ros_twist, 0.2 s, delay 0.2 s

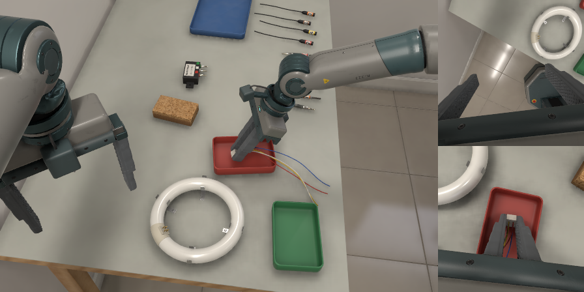R 746 7 29, 16 39 -91, 92 -39 0, 18. L 603 367 314, 0 0 -100, 0 -100 0, 128. Camera 254 350 818, 53 -31 -79, -50 -87 1

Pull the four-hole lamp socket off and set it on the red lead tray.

right_twist: {linear: {x: 0.000, y: 0.000, z: 0.000}, angular: {x: 0.00, y: 0.00, z: 0.02}}
right_gripper: {position: 0.000}
left_twist: {linear: {x: 0.000, y: 0.000, z: 0.000}, angular: {x: 0.00, y: 0.00, z: 0.00}}
left_gripper: {position: 0.128}
